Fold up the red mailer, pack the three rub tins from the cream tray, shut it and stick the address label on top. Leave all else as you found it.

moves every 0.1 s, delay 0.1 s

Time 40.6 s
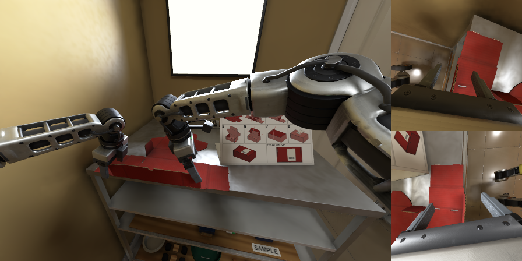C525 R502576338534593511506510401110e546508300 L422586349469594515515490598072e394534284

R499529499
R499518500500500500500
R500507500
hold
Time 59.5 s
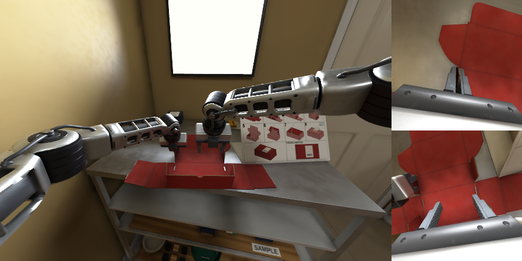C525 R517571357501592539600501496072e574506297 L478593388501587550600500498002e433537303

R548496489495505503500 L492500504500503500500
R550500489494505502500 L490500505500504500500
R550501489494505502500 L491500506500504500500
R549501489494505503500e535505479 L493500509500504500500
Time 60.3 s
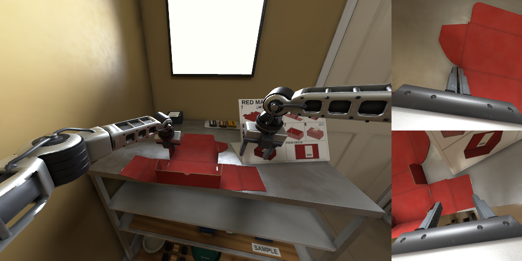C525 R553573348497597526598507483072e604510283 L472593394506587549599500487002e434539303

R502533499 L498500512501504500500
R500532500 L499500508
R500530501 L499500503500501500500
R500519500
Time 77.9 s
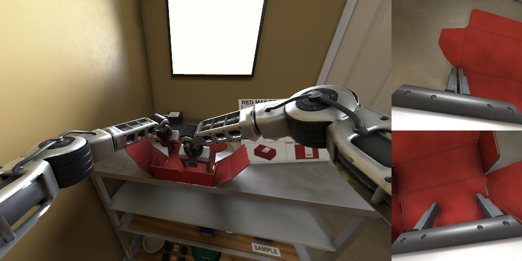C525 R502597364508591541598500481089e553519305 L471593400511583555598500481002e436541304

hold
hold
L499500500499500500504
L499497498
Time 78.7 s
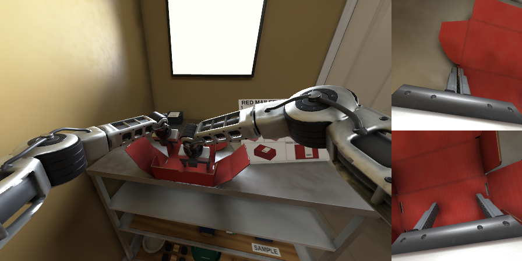C525 R502597364507591541598500482089e553519305 L470589396510584554598500482003e431538303

R502518501499501500500 L497489480496500502500
L497492477496499502500
L497496475495498503500e484486495
L497500474494498503500e486488495
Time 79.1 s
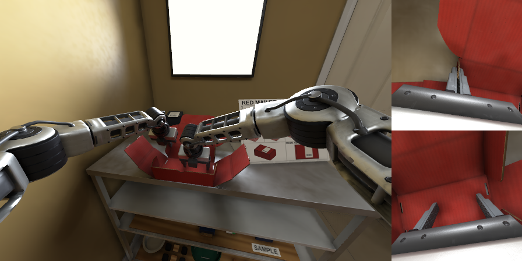C525 R502597364507591541598500482089e553519305 L468585388506585552599503485003e423533301

L498504475494497502500e488491495
L498508476495496501500
L499512477494496501500
L499515478493495500500
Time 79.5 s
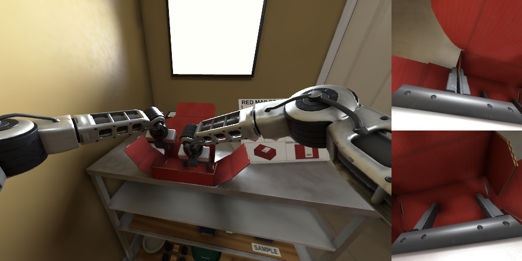C525 R502597364508591541598500482089e552518305 L467585380502587550599504489003e419530300

L500517480493495499500
L501518483494495498500
L501517488495496498500
L501515492495498498500
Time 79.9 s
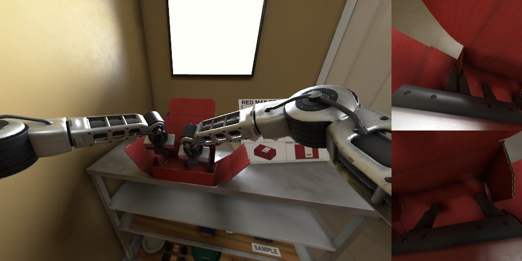C525 R502597364508591542598500482089e553519305 L467588373500589546600502497003e416530299

L501512495496499499500
hold
hold
hold
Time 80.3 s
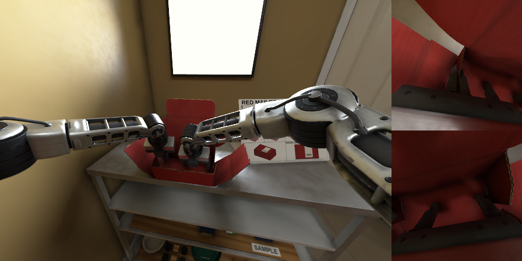C525 R502597364508591542598500482089e553519305 L467590372500590544600501499003e416531299

R503497501498501500463 L500506501499500500490
R503475501 L499505502500500500500
R502454502
R504446498 L499504500500500500500
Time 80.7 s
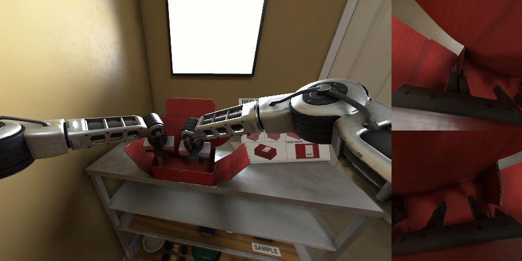C525 R502590363508591540598500481052e554516303 L467590371500589545600501498002e415530297

R517450493502500500500 L499505500
R531455489503499500500e534466483 L499505500501500500500
R543462486503499500500 L499505500501500500500
R549470485503499501500 L499505500501500500500
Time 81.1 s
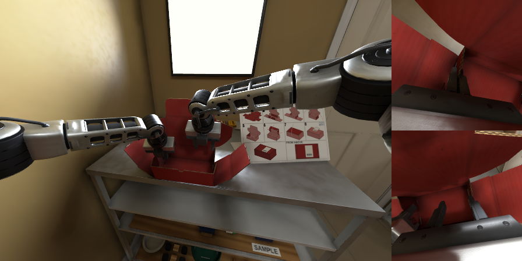C525 R514567359507590544598501482052e568500296 L467590371501589546600500498002e414531297

R556483486502499503500
R561494488501500505500
R564499489501500506500
R563501489501500506500e558512466
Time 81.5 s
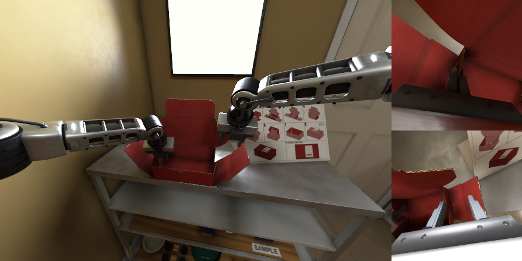C525 R539562353501589546598508483052e594500284 L467590371501588547600500498002e414531297

R558507489501500508500e556524465
R552515491501500510500e553538466
R539529494502500514500e544543469
R525537497502501517500e531537474
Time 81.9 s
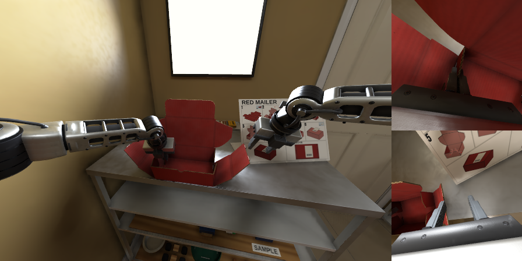C525 R559566350490587548597520484052e612509273 L467590371501588547600500498002e414531297

R511527498501501512500e517523484
hold
R499501501
hold
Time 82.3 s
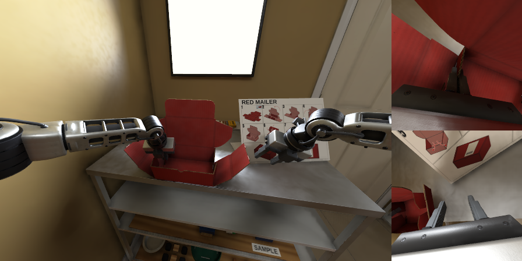C525 R564575349478584550593534484052e620520265 L467590371501588547600500498002e414531297

hold
hold
R483514504502500508500
R467526507503500515500 L500504500498500500500
R462524507502500511500e492513519
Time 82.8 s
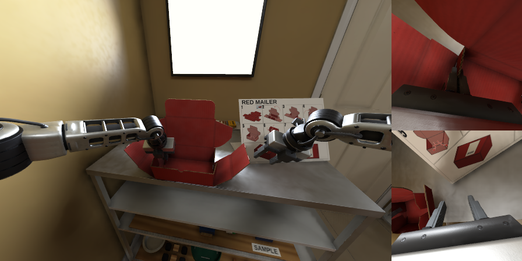C525 R561577349475582551591538484052e620520266 L467590371501588547600500498002e414531297

R464511507
R466495506499500496500 L499504500
R470484506498500491500
R474483504498500489500
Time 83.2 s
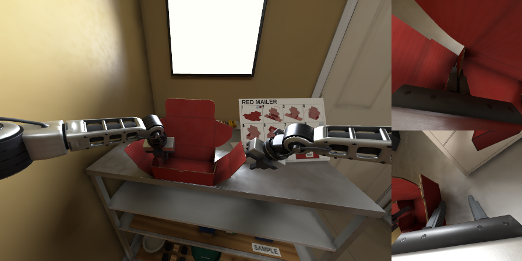C525 R544581352471581551589543484052e611519279 L467590371501589546600500498002e414531297

R478489504498500490500
R481493504498500490500
R483494504499500490500
R488496502499500494500
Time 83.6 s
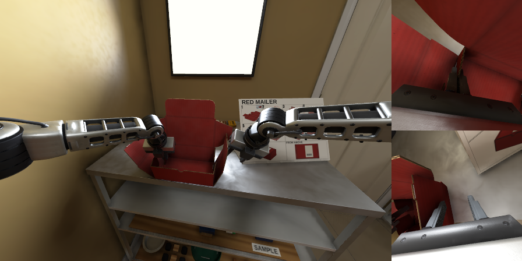C525 R535576354483586549595528483052e600513287 L467590371501589546600500498002e414531297

hold
hold
R500501500500500500500
hold
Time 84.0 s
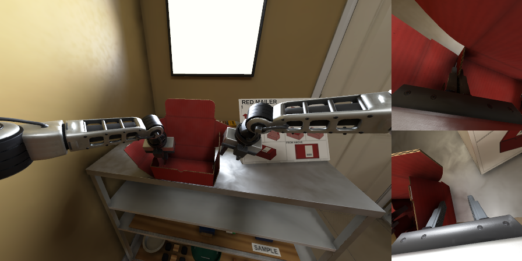C525 R533575354486586548595525483052e599512288 L467590371501589546600500498002e414531297

R498500501500500498500
R488497503499500492500e477488511
R477495505497500486500e459483518
R475495505497500487500e458487517
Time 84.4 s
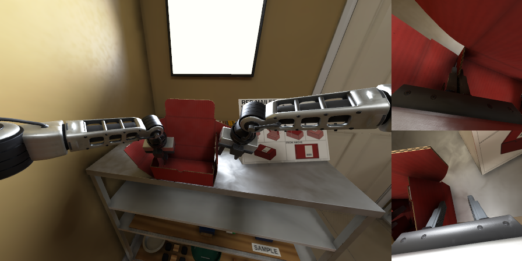C525 R530575355493588548597517483052e595510290 L467590371501589546600500498002e414531297

R480498504498500491500
R480502504500500493500
R477507504500500494500
R479514504 L505504498499502500500
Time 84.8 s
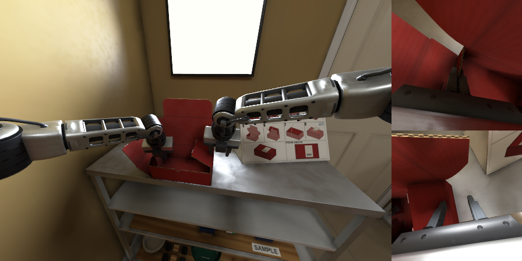C525 R522574356507589545598501482051e580506296 L465590372499589546600501500002e414531297

R487521503 L505504498
R495528502
R500536500
R505536499
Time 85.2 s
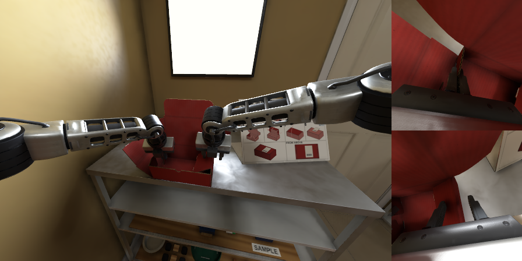C525 R517582357507588546598502482053e573510300 L467590372500589546600500499003e415531298

R510533498
R513526498
hold
R512521499496501495500
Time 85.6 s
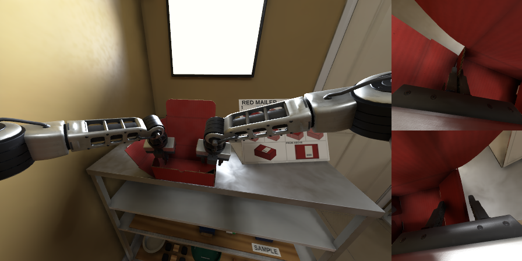C525 R517586358504588548598505483055e575513300 L467590372501589546600500498002e415531298

hold
hold
R508515499 L498505502
R504509499 L499506503
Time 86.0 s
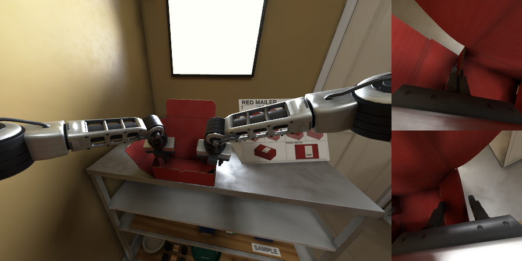C525 R517586358503588548598505483055e575513300 L467590372501589546600500498002e415531298

R502505499499501494500
R501502499503501495500e489492500
R501501498509501494500
R501501497515500494500
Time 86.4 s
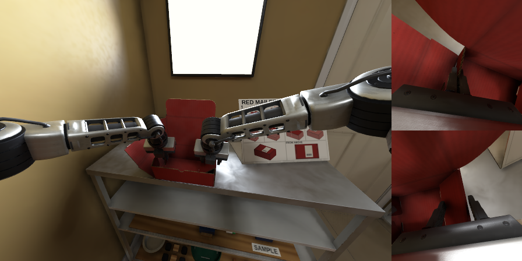C525 R516585357509584554598502482053e571510300 L467590371501589546600500498002e415531298

R501501496517500495500
R502502497517500496500
R502502497518500496500
R502503498517500496500
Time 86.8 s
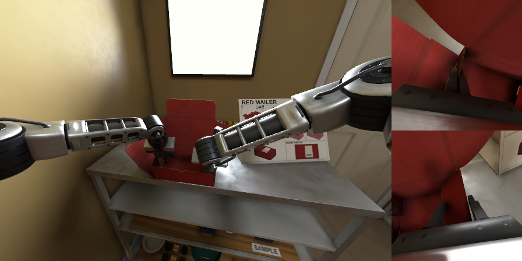C525 R516584356512569571598501482053e568508300 L467590371501589546600500498002e415531298

R502503500512500497500
R502503503507500498500
R502503506
R503504507
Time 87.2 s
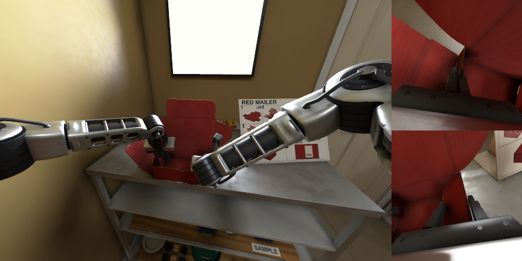C525 R516584356514555582598501483053e564510301 L467590372501589546600500498002e415531298

R504503507
R503503506e499499500
hold
R502502502499501500497
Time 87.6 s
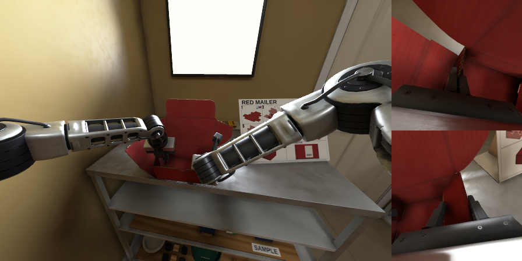C525 R516585358514555582599500483053e564510301 L467591372501589546600500498002e415531298

R502502501499501500496
R501502501500500500510
R501502501
R501502501499501499494
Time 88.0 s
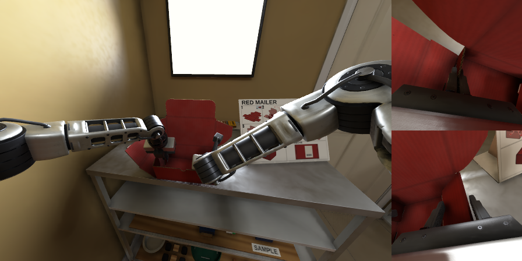C525 R516585359514555582599501483062e564510301 L467591372501589546600500498002e415531298

hold
hold
R501502501500500500497
hold
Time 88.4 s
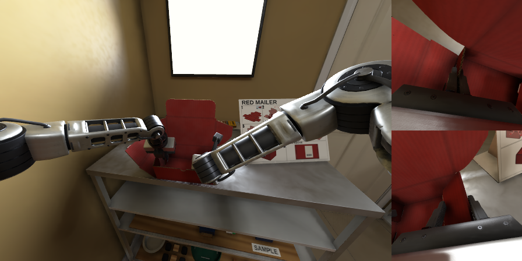C525 R516585359514556582598501482052e564510301 L467591372501589546600500498002e415531298

hold
R502501502500499499500
R504501503500497499500
R503501499
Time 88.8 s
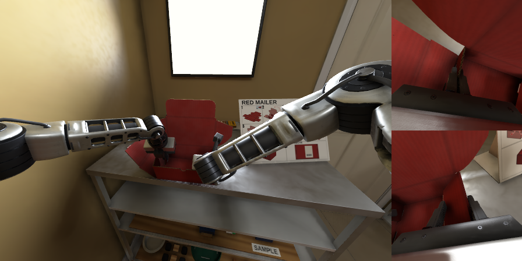C525 R516585359513555582599500484051e565510301 L467591372501589546600500498002e415531298

R502501494
R501502492501500499500
R500502493504500499500
R500502494508500498500
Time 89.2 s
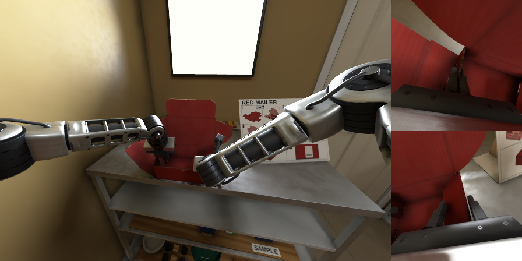C525 R517585357512553584599501486051e565510301 L467591372501589546600500498002e415531298

R501502496510500498500
R501502500507500498500
R501502504503500499500
R502502507e497500500
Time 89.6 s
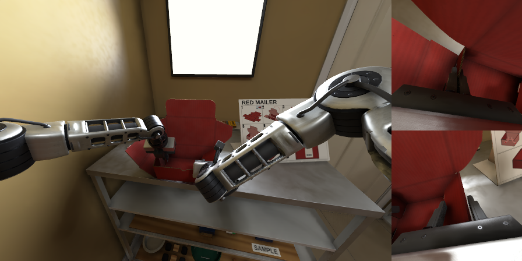C525 R517584356513543589599500486051e563512302 L467591372501589546600500498002e415531298

R502502509
R502501509
R502501508499501500500
hold
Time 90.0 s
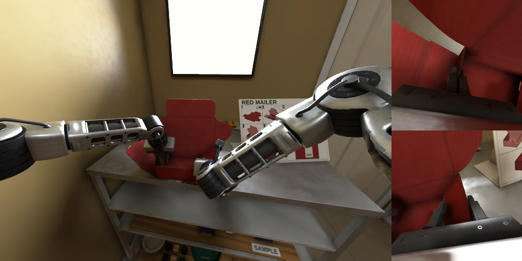C525 R517585359512543589599500486051e563512302 L467591372501589546600500498002e415531298

hold
R500500503
hold
R500500502501501499507
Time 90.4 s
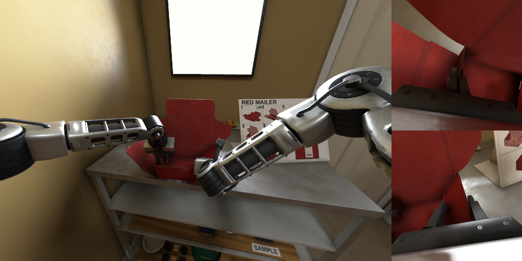C525 R517585359512544589599501486051e563512302 L467591372500589547600500499002e415531298

R501497502506498499500
R501495502511496498500
R502493501514497498500
R501492500515499498500e489507503 L499505499
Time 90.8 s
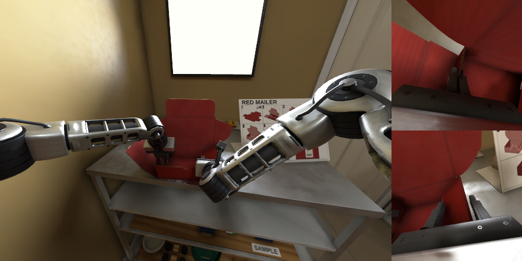C525 R518583360509534594600500490058e563513302 L467591372501589547600500498002e415531298

R501496500514500499500e488510504
R501502500511500499500e489511504
R501508500
R501513501
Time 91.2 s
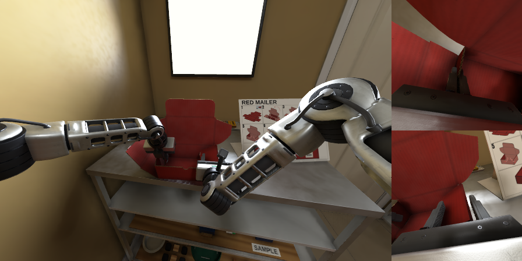C525 R518580360509516598600502491058e559516304 L467591372501588547600500498002e415531298

R502514503
R502513506
R503511509
R503510511501501496500
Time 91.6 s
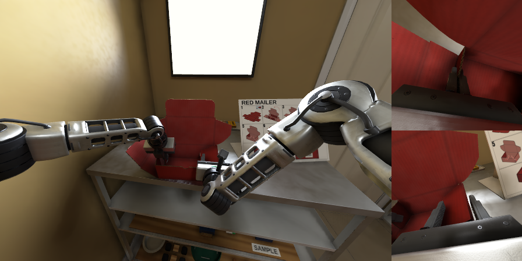C525 R518581361508517598600503492058e560517304 L467591372501588547600500498002e415531298

R503510510
R502511507
hold
R502511502
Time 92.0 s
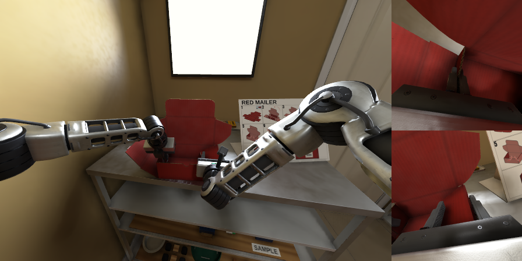C525 R518581364508516598600503491058e560517304 L467591372501588547600500498002e415531298

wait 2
R501507501500500496500
R501504501498499496500
R502503501495499497500
R503505500491500498500
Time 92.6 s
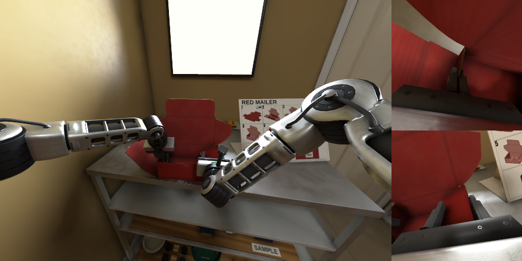C525 R518580364507520598600502492059e562515303 L467590372501588547600500498002e415531298

R505509499487500499500
R505512498485500500500
R506515496482500500500e520500497
R507518494481500500500e524506498
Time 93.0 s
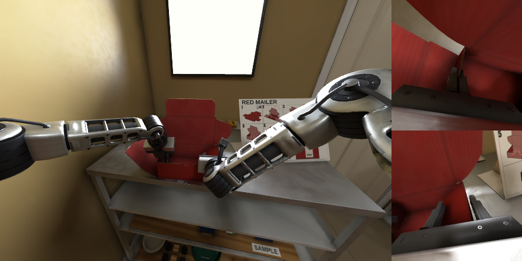C525 R519582364507534594600501492059e565512302 L467591372501589547600500498002e415531298

R508521492480500500500e523508498
R507515494483500500500e517503497
R504512496486499500500e512502498
R503509497490499500500e509503499
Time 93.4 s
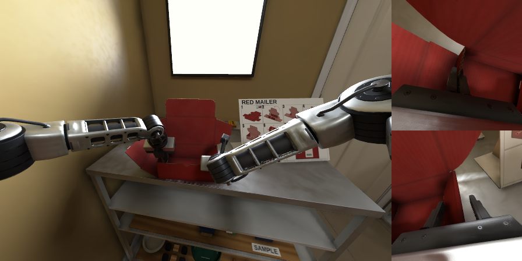C525 R521588362507557582600500491059e574514301 L467590372501589546600500498002e415531298

R503506499495500500500
R502504500498500500500
hold
hold
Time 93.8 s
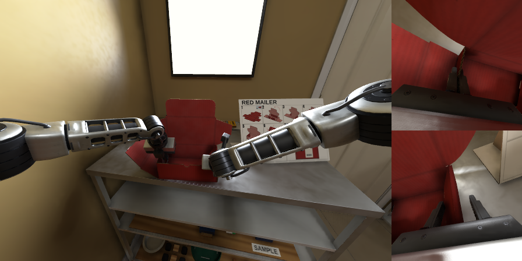C525 R522590361506564576600500492059e576515301 L467591372501589546600500498002e415531298

R502503501492500500500
R502503502485501501500
R501502503482501501500
R499502502482500501500
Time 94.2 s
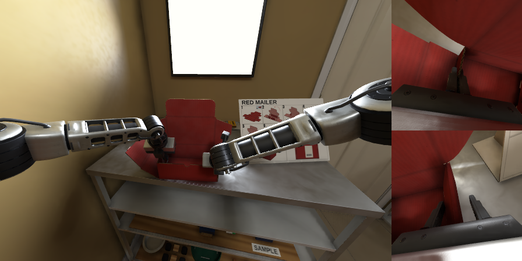C525 R522591361506574567600500491058e577514300 L467591372501589546600500498002e415531298

R499502502482500502500
R500503502483500502500
R500502502489500501500
hold
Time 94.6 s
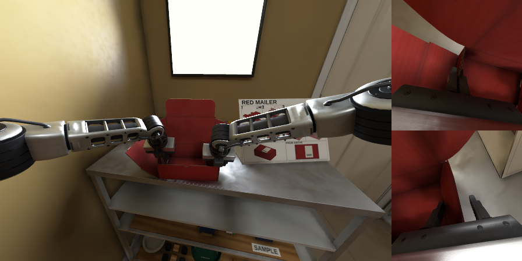C525 R522591362504588548600500491058e576515300 L467591372501589546600500498002e415531298

hold
R500501500
R500501501500500500460
R501501504500498500460
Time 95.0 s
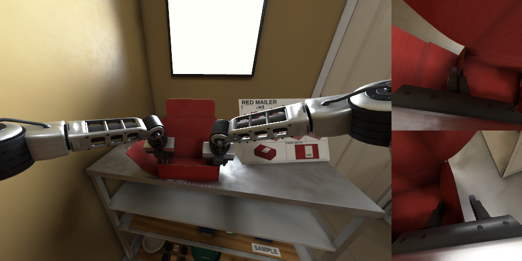C525 R522591362504589545600500491058e576515301 L467591372501589546600500498002e415531298

R502501507500497500460
R502500505500498500471
R501500502
R500501501
